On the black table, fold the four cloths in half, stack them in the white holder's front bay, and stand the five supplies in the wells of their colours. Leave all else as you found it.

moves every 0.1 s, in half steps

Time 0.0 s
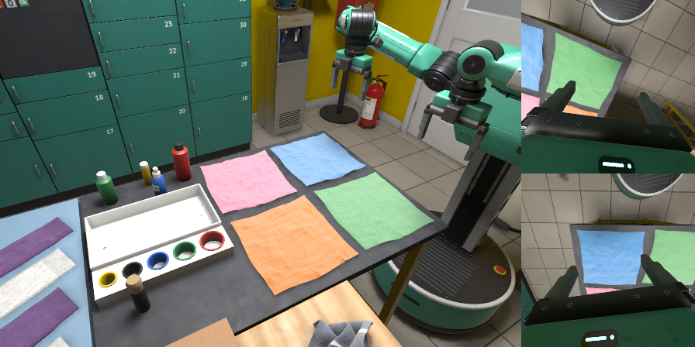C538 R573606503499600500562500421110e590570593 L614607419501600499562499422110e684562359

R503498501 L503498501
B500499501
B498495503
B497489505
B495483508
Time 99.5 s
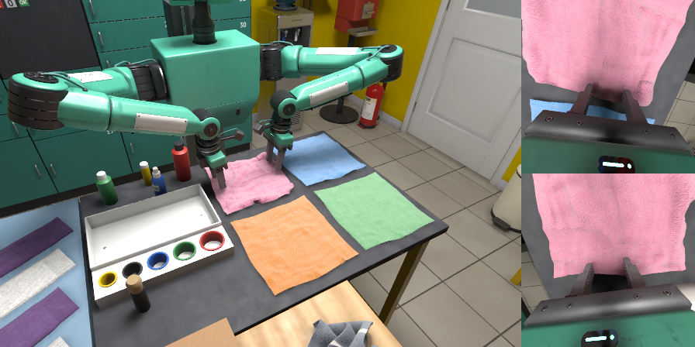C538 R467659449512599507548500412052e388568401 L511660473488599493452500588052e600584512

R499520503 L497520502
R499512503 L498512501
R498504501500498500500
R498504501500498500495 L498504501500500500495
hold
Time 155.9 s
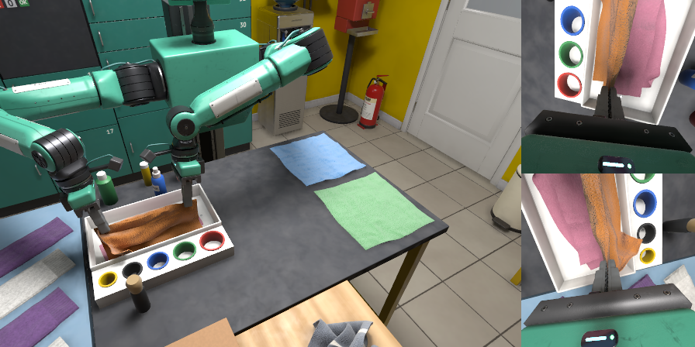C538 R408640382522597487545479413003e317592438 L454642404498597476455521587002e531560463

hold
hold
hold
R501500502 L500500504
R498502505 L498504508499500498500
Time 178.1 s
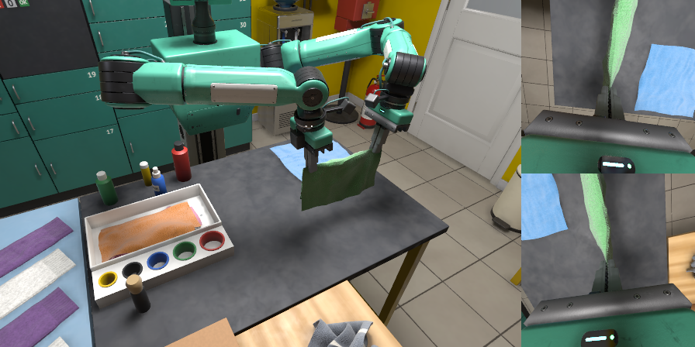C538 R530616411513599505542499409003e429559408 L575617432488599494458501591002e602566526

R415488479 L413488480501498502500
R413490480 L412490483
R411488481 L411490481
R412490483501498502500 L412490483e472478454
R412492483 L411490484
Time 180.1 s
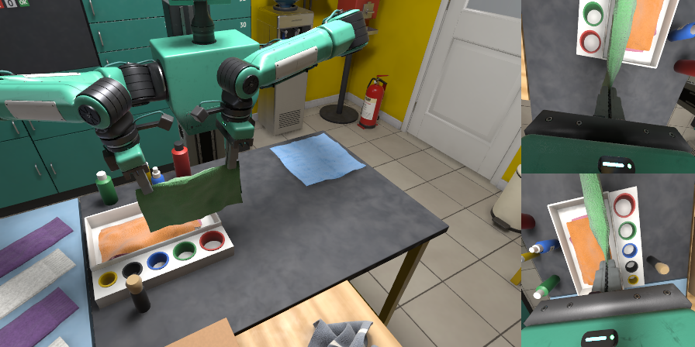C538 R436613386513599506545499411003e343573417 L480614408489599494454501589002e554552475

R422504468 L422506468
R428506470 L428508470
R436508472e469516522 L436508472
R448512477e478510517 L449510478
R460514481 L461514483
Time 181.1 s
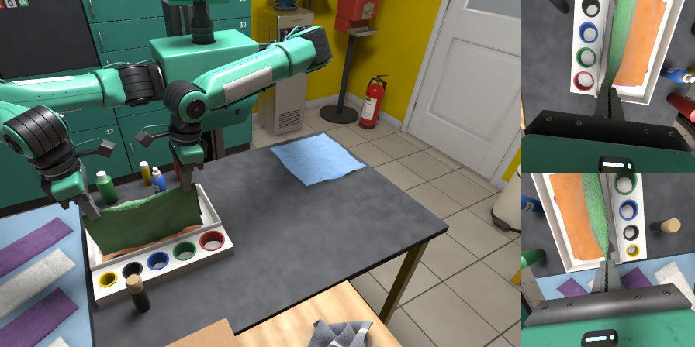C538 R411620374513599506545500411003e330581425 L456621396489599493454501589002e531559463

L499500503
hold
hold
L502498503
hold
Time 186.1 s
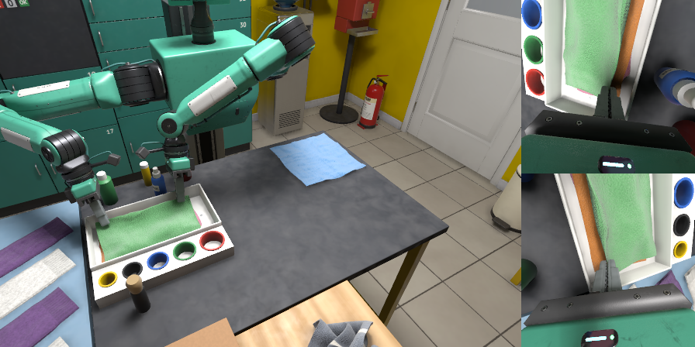C538 R399651397528593476542466416003e306605461 L444653419504593464457534584002e519554463

L498498501
hold
hold
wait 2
R500504504 L500504504
R498508505 L500508504
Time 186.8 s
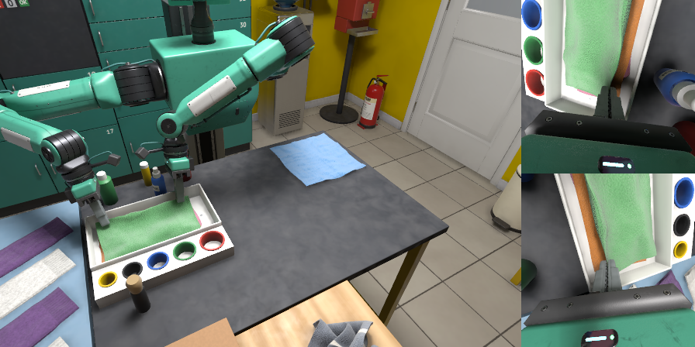C538 R399651397528593476542465416003e306605461 L444653419504593464457534583002e518554463

R498508505 L500508504
R500506504500500500512 L500506504500500500512
hold
hold
hold
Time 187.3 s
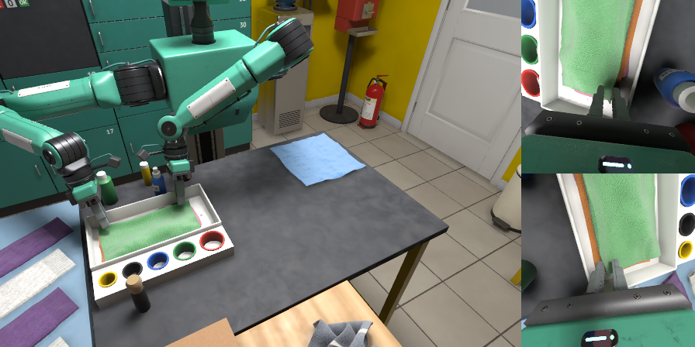C538 R399654398528593476542466416015e305605461 L444655420504593464457534584014e518555463

R501496502 L499496503
R500484504 L498486505
R498470508500500500504 L498472508500500500504
R498458508504498503500 L500458509504500503500
R500450504510498506505 L500450504510500506506
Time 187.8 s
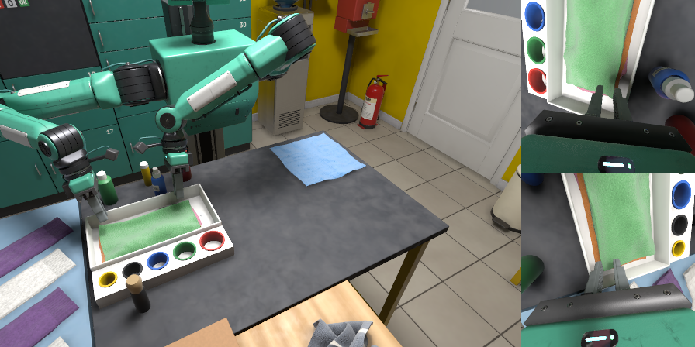C538 R398647399527594478543468416024e305605461 L443648421502594466457532584025e519553464

R505448497517500509500 L504448495517500509500
R509450488522502511506 L508450489523500512506
R515454482525500511500 L514454483524500514500
R520460479526500513504 L520460479523500512504
R523470480523500512500 L523470480522500511500
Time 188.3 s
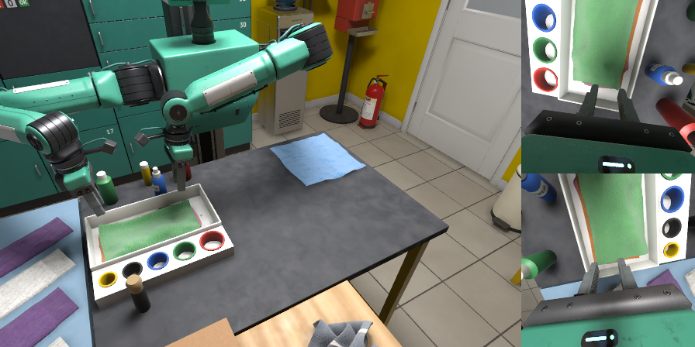C538 R402635394516599499545492411034e313596445 L447636416492599486454509589034e531557464

R521480484519500510500 L521482484519500510500
R512490493510500506500 L511490491511500508500
L504496500
L500498504
hold
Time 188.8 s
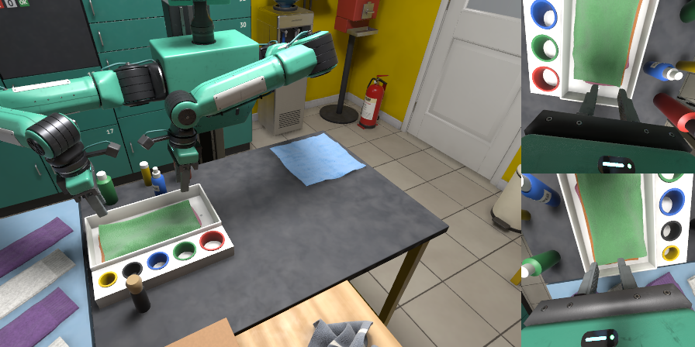C538 R404633393513599506545499411034e318592437 L449635414488599493454500589034e535562463

hold
hold
R500498500
R500500500 L501498502
hold
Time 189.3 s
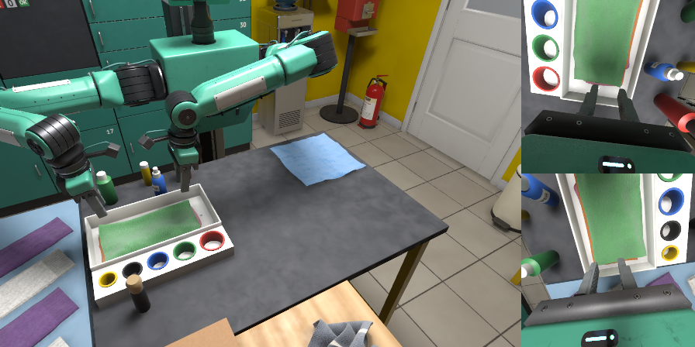C538 R404634392513599506545499411034e318592437 L449635414488599493454500589034e535561463

hold
L501500502
hold
R502496503 L505498504
R506496506501500502500 L511496508
R518496511501500502503 L521496513502502499500
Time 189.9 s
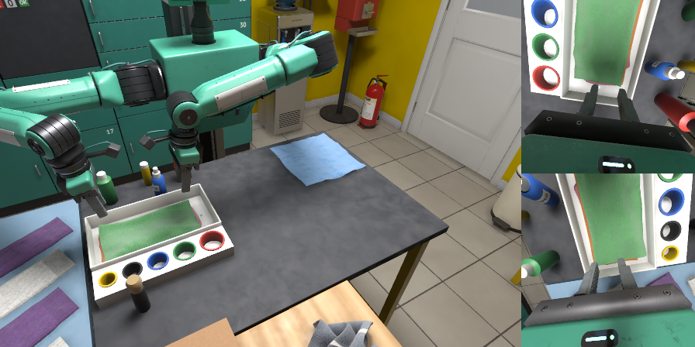C538 R405634392512599506545500411034e319592437 L450635415488599493454500589034e536561463

R529496516 L531496519
R542496522500500500504e518480479 L542496525500500500503e537488516
R554496531 L554494531
R566494541500500500507 L567494538499500498503
R577494546 L578496545
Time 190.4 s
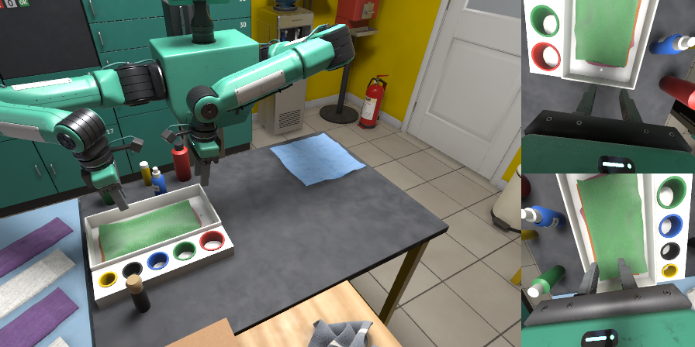C538 R417633399512599506545500411039e324587430 L463634422489599494455501589041e548558469

R586494550500500500504 L584496551500500500503
R590494555e563464449 L589496556
R590494557500500500503e568462450 L590496557500500500503e580492561
R588494558e573464450 L589496560
R587496561499500498503e581464452 L586496559502500499503
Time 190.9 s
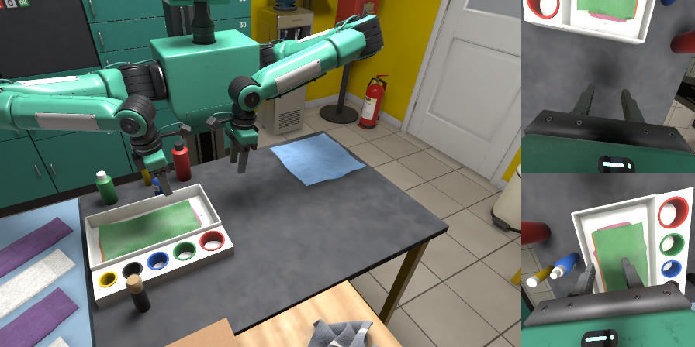C538 R441632414511599506545501411046e342578416 L486634436488599493455501589047e571556485

R589498560 L589498560502500499500
R589498560502498499503 L589498560500500500503
R587498561 L585498562
R586498564e606468468 L585498562e564512590
R585498565499500498500e610466475 L586500564e557514597
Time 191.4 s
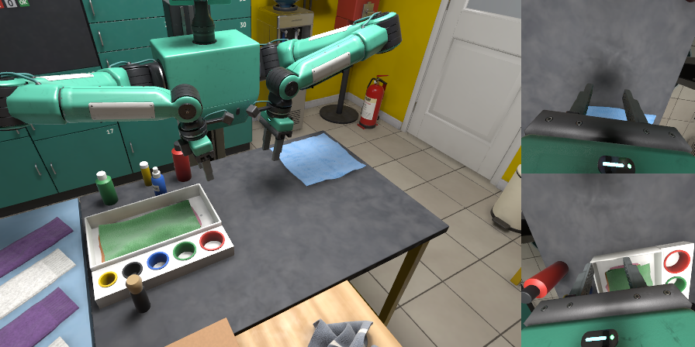C538 R465632430512599507546501411052e368569405 L510633453488599493455500589053e591559508

R585500565e613472480 L585502565
R584502563e614480486 L584502563
R584502563500500500503e615482493 L584502563501498497500
R582502564e615486500 L581504567
R581504567e613488505 L581506567
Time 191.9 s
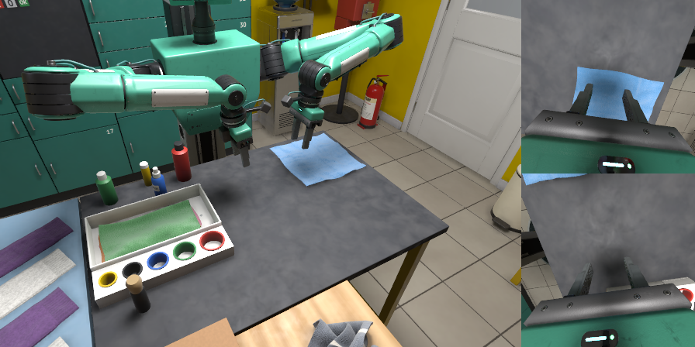C538 R488633447511599506546501411055e400562402 L534635470488599493454501589053e605566539

R579508568e613492512 L581506567
R578510566e609494519 L578508566
R578510566 L578510569
R577510567 L575512568
R571514565 L571516565
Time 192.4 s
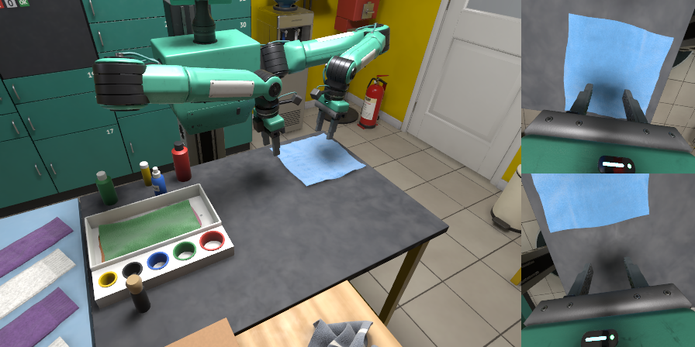C538 R510636466511599506546501411055e431560408 L556638489488599493454500589053e607583574

R561518560 L563518559
R550520552 L552518551
R540520542 L542518543
R528520533e543506524 L530520533
R518516524 L518516524
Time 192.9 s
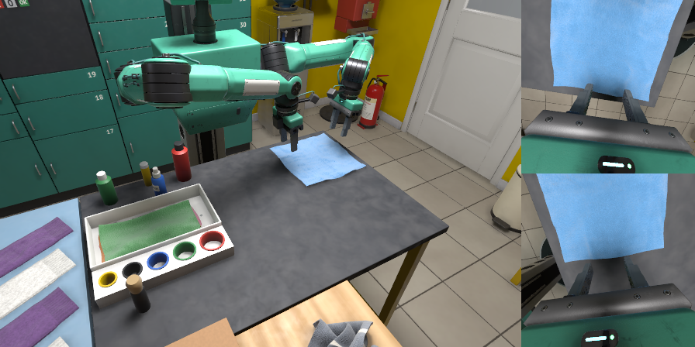C538 R524642479511599507546501411055e450563417 L570643502488599494454500589053e602596594

R509510516 L509510516
R502506508 L504506507
hold
R498500501
hold
hold
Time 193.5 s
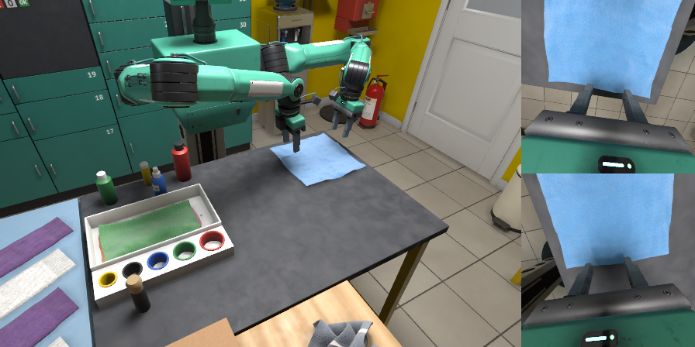C538 R526644481511599507546501411055e452563418 L571645504488599494454500589053e600598597

hold
hold
R494498501 L494496501
hold
L496498500
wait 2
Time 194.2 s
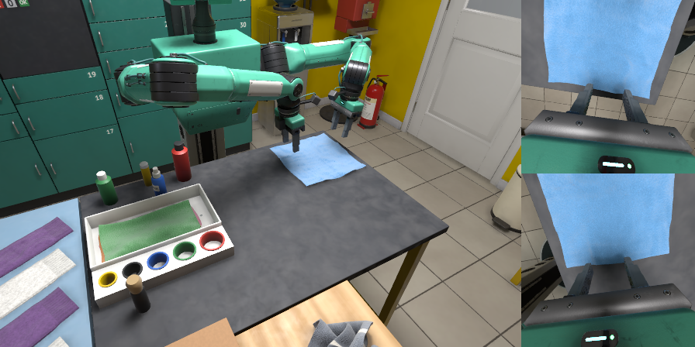C538 R525644481512599507546501411055e452563418 L571645504488599494454500589053e600598597

R496502500 L497502502
R497506502 L497506502
R497514502 L498514501
R497522502 L498522501
R497532504 L499530503
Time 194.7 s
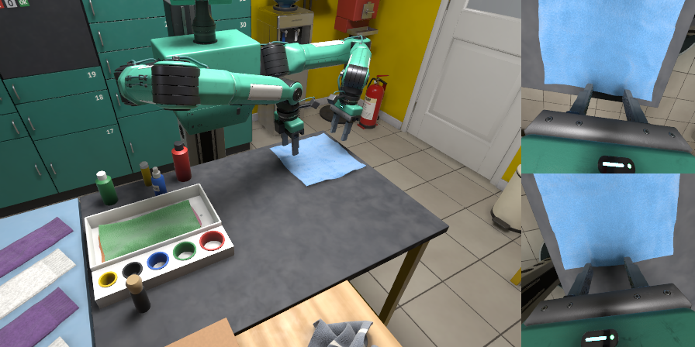C538 R525648482511599507546501411055e453565418 L571650504488599494454500589053e600598597

R497538504 L497536504
R497540502 L497540504
R497540502 L498540501
R498536501 L498536501
R498530501 L498530501
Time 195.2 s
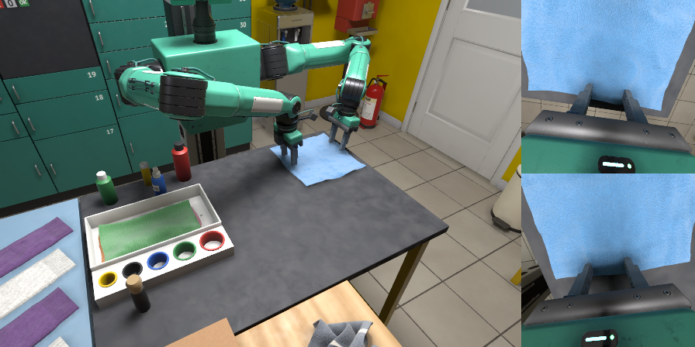C538 R525658482511599507546501411055e456571418 L571660505488599494454500589053e600599598

R497520502 L498520501
R497512502 L498510501
L497502499
hold
R498500501499500498497
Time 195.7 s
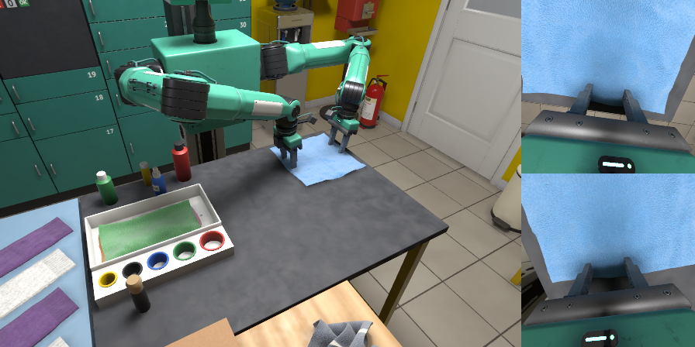C538 R525662482512599506546500411055e457572418 L571663505488599494454500589053e600599597

R498500501500500500496
hold
hold
hold
R498494501
R499492498499500498504
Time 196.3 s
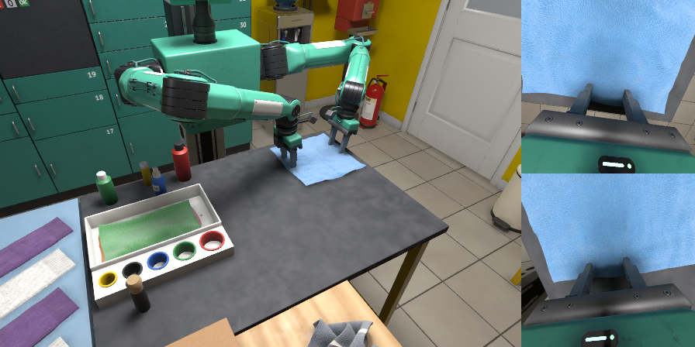C538 R525661482512599506546500411052e457572418 L571663505488599494454500589053e600599597

R501492497
R501496497
R499502498
R497506499
R498504501
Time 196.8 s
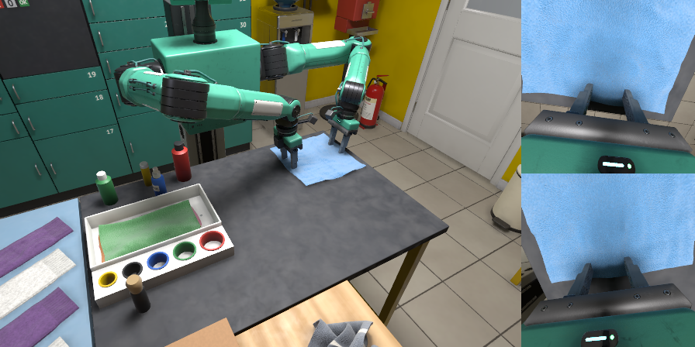C538 R525661482512599506546500411056e457572418 L571663505488599494454500589053e600599597

R498502501
R498502501502500499493 L497502499499500498496
hold
R497502499500500500497 L497502499498500501497
hold
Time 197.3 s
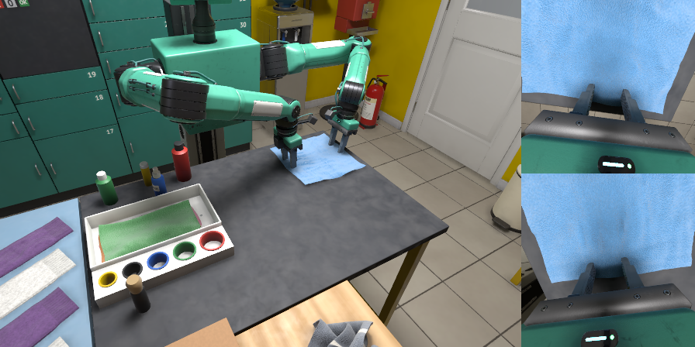C538 R525662482512599506546500411046e456573418 L571663505488599494454500589047e600599597

hold
R498502501500500500497 L499502498499500498497
hold
L499502498498500501497
L499502498498500501500
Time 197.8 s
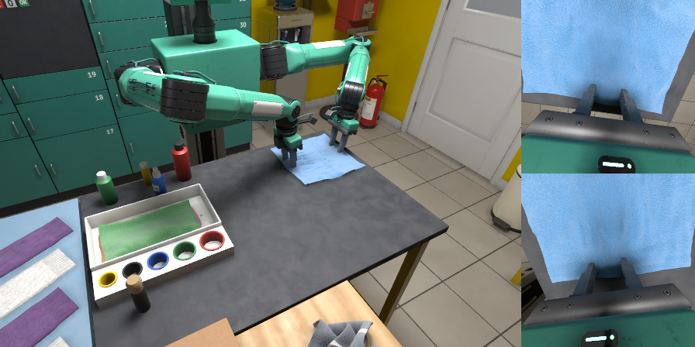C538 R525662482512599506546500411044e457573418 L571663505488599494454499589042e600599597

hold
R498502501500500500495 L500502500499500498496
hold
R498502501500500500497
hold
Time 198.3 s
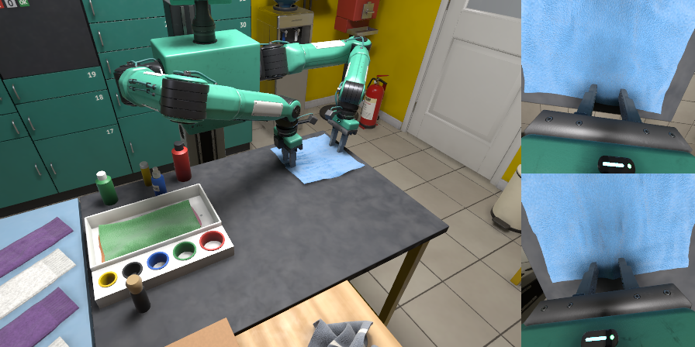C538 R525662482512599506546500411037e457573418 L571663505488599494454500589039e600599597

R498502501500500500497 L499502498498500501495
hold
L500502500499500498497
hold
R498502501500500500495 L499502498499500498497
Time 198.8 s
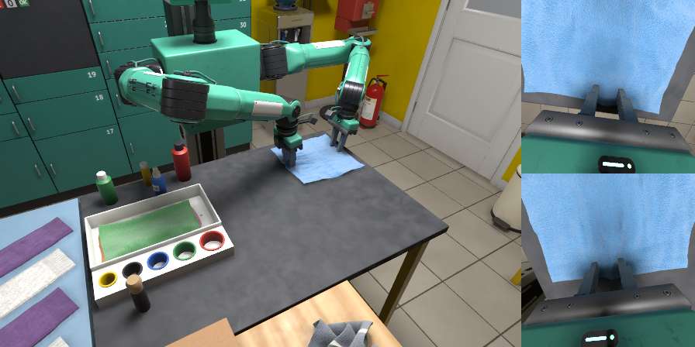C538 R525662482512599506546500411029e457573418 L571663505488599494454500589029e600599597

hold
R498502501500500500497
hold
R497502502500500500497 L500502500498500501494
hold
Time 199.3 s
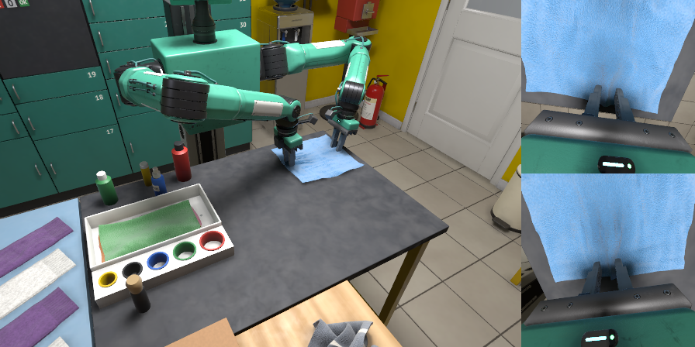C538 R525662482512599506546500411024e457573418 L571663505488599494455500589024e600599597

R497502502500500500497
hold
R497502499502500499497 L500502500499500498495
hold
R497502502500500500497 L498502501500500500497
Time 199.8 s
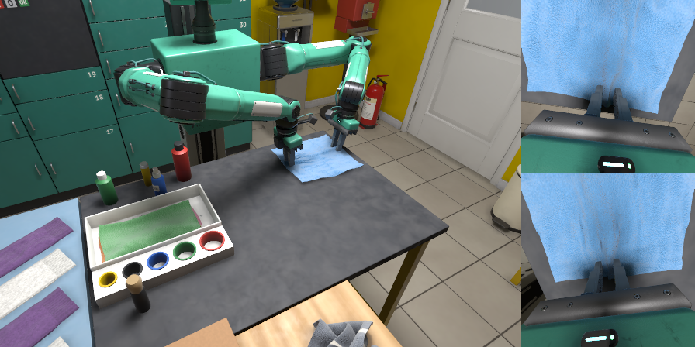C538 R525661481513599507545500411016e456573417 L571663505488599494454500589017e600599598

hold
R497502502501500502497 L498502501499500498496
hold
hold
hold
R497502502500500500493 L498502501500500500493
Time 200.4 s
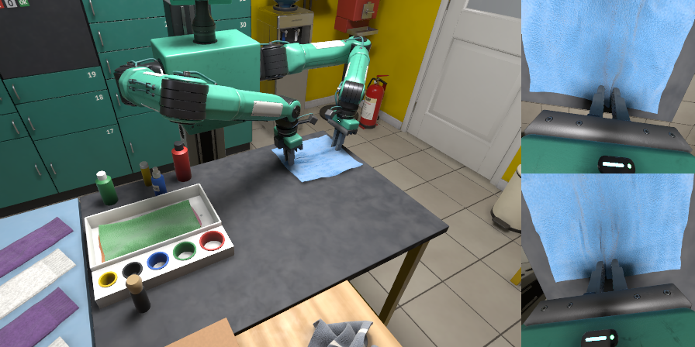C538 R525661481512599507545500411014e456573417 L571663505489599493454501589014e600599598

R497502502500500500493 L498502501500500500493
R497502502500500500495 L498502501500500500495
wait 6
L498502501
hold
hold
R497502502501500502512
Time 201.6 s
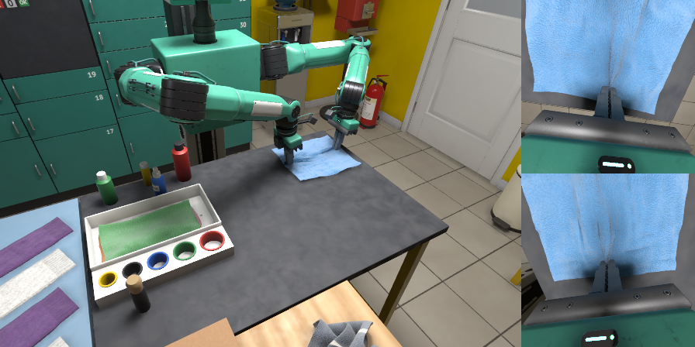C538 R525662481513599507545500411003e456573417 L571663505488599493454501589002e600599598

hold
R497500502
hold
R498500501500500500512
hold
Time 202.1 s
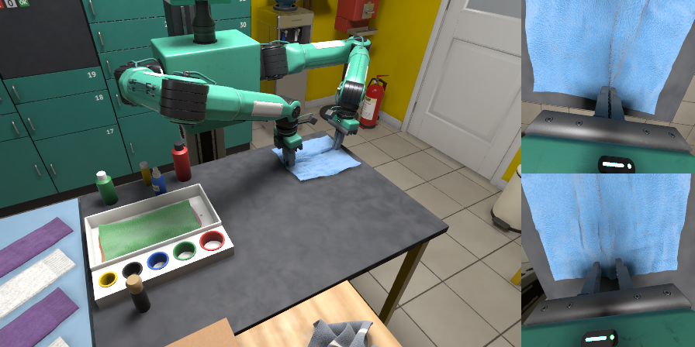C538 R525662482512599507545501411026e456573417 L571663505488599493454501589002e600599598

hold
hold
R498500501499500498512
hold
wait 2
R497500499500500500510
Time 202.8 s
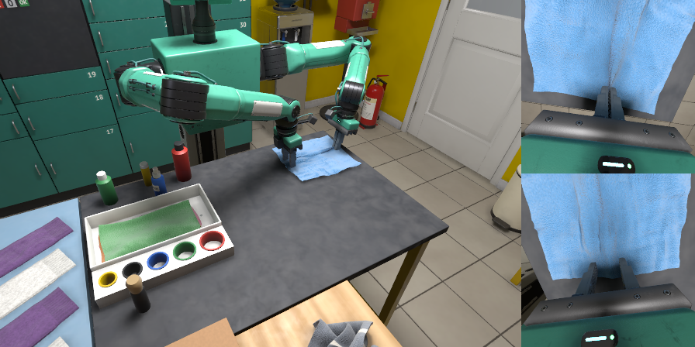C538 R525662482512599507545500411038e456573418 L571663505488599493454501589002e600599598

hold
hold
R498500501
R498500501500500500506
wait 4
R498498501
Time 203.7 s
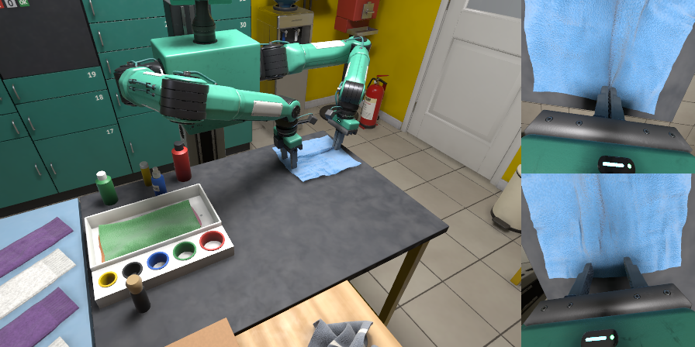C538 R525662482512599507545500411054e456573417 L571663505488599493454501589002e600599598

R498494501
R497488502497500499500
R497488502
hold
R498498501
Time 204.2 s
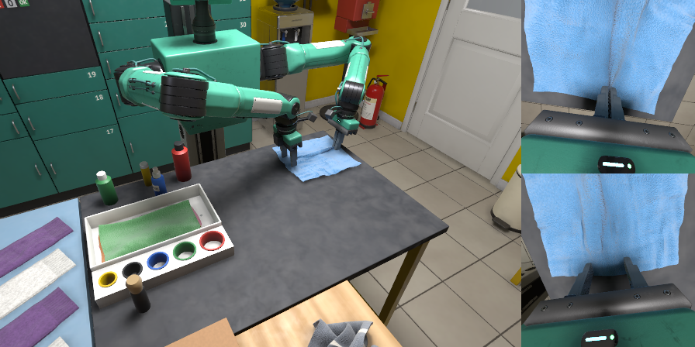C538 R525660482512599505545499411054e456571418 L571663505488599493454500589002e600599598

hold
hold
R497502504
R497506504500502500500
R497508504
R499506503
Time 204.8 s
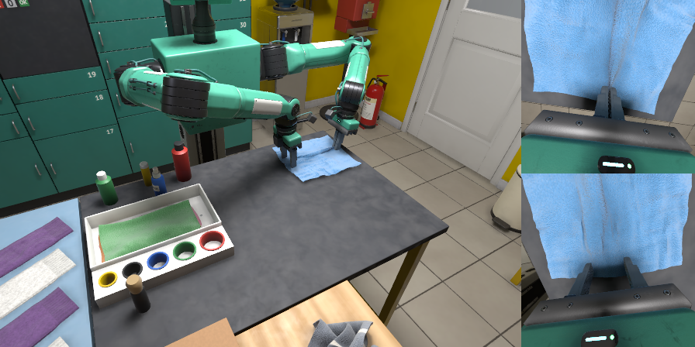C538 R525661483512599505544499410054e457572418 L571663505488599493454501589002e600599598

R498504501
R498502501
R498502501
R498502501500500500495
hold
R498502501499502498495
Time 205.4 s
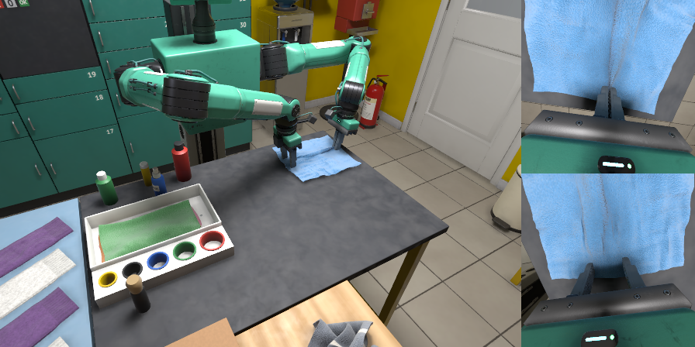C538 R525662483512599506545500410049e457572418 L571663505488599493454501589002e600599598

R497502499499502498497
hold
hold
R499502498500500500497
hold
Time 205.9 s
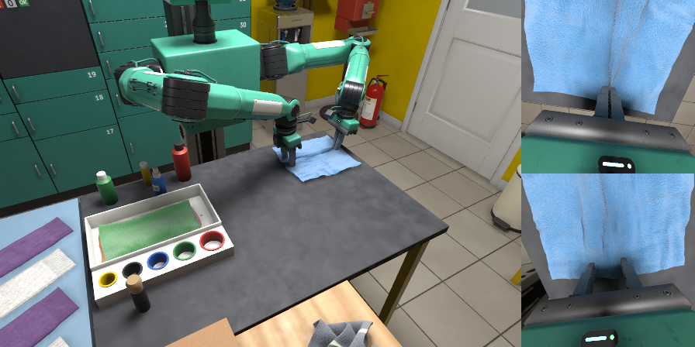C538 R525662483512599506544500410044e457572418 L571663505488599493454501589002e600599598

R499502498497500499497
R499502498497500499495
hold
R499502498500500500497
hold
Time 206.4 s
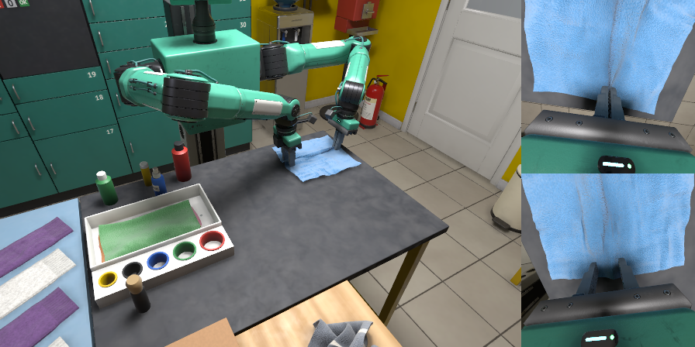C538 R525662483512599506544500410037e457572418 L571663505488599493454501589002e600599598

hold
R499502498499500498497
hold
R497502499499500498497
R497502499499500498495
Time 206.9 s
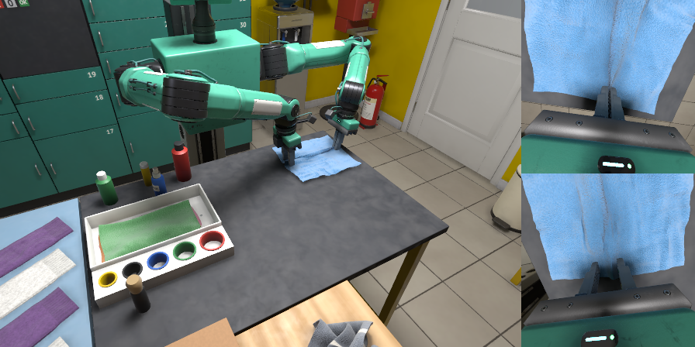C538 R525662483513599506544500410029e457572418 L571663505488599493454501589002e600599598

hold
R499502498498500501497
hold
hold
hold
R499502498499500498497
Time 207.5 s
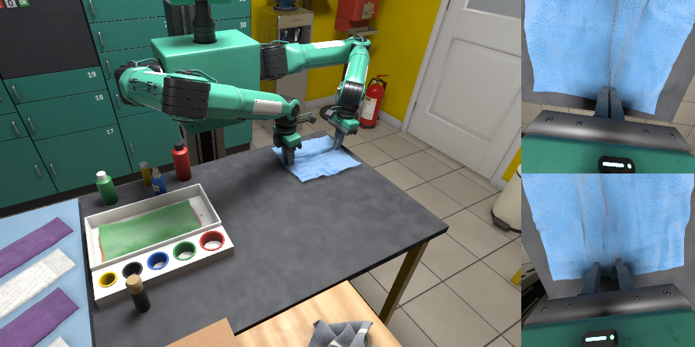C538 R525662483512599505544500410027e457572418 L571663505488599493454501589002e600599598

hold
R499502498500500500497
hold
R498502501499500498497
hold
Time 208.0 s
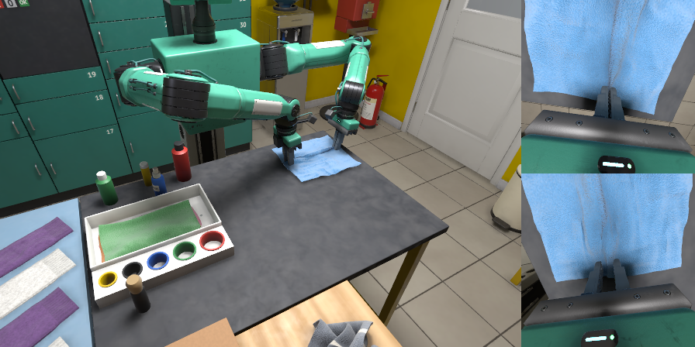C538 R525662483513599505544499410019e457572418 L571663505488599493454500589002e600599598

R498502501500500500497
hold
R498502501500500500497
hold
R497502502500498500497
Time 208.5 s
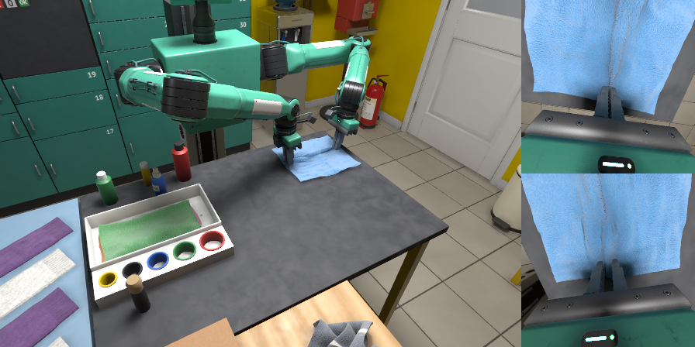C538 R525662483513599505544499410014e457572418 L571663505488599493454500589002e600599598

hold
R497502499500500500494
R497502499500500500494
hold
hold
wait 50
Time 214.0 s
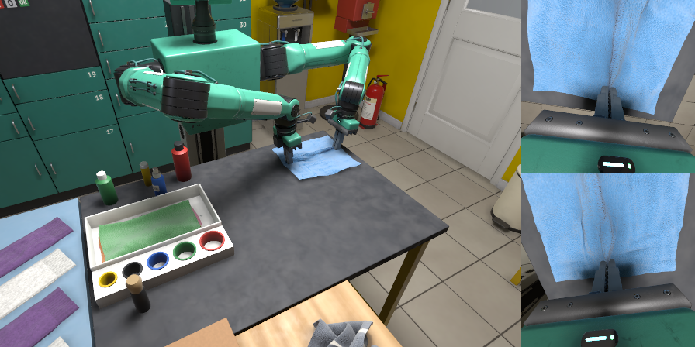C538 R525662483513599506544499410003e457572418 L571663505488599493454501589002e600599598

R497498502501500502500 L498496501
R497490502e503492505 L497490502
R497478502 L497478502
R497468502 L497468502
R498462501 L496462500
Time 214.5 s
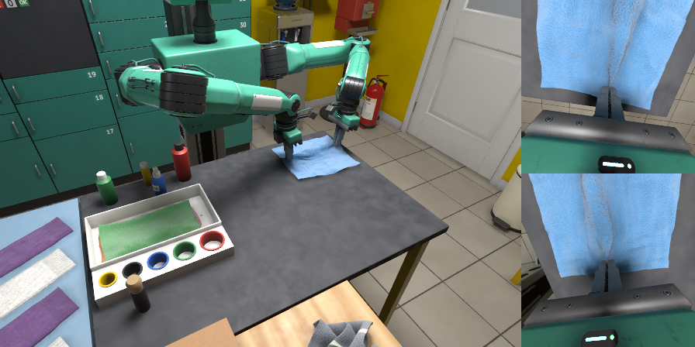C538 R525657483512599506544500410003e456569418 L570658505488599493454501589002e600599598

R498460501 L497460499
R498460501 L498462501
R498466501 L497464502
R498476501 L496474500
R498484501 L497484499
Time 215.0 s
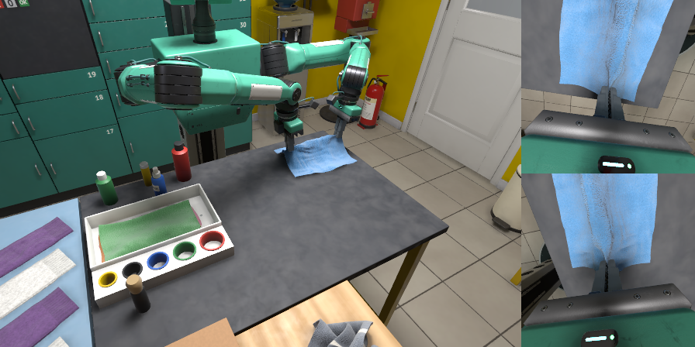C538 R525648483512599506544500410003e454565418 L570649505488599493454500589002e600599598

hold
L498496501
hold
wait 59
R498492501 L498494501
R498484501500498500500 L496488500
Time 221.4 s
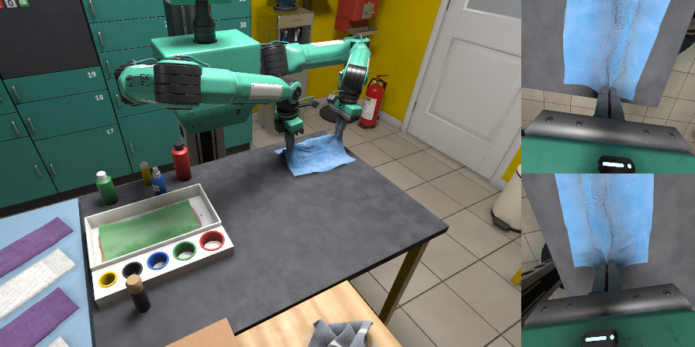C538 R525647483512599506544500410003e454564419 L570649505488599493454500589002e600598598

R497474499 L496476500
R496466500 L497466499
R495456498 L497456499
R496446497 L495446498
R493434492 L492432493
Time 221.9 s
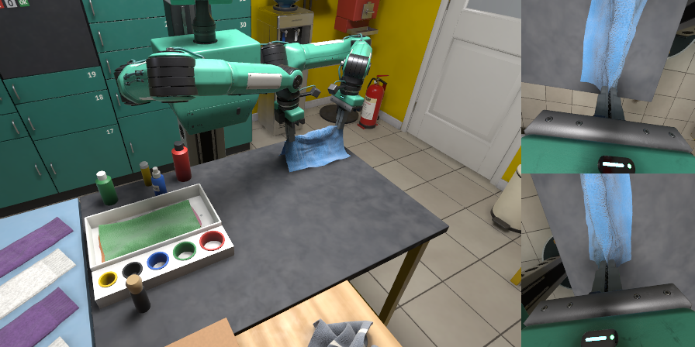C538 R525637483512599506545500411003e451560418 L570639504488599493454501589002e601597596

R488426486 L488424486
R478424473e480486497 L476426474e517458453
R468432463e447472484 L467432461e518442442
R456446451 L457446453
R448460444 L449460446
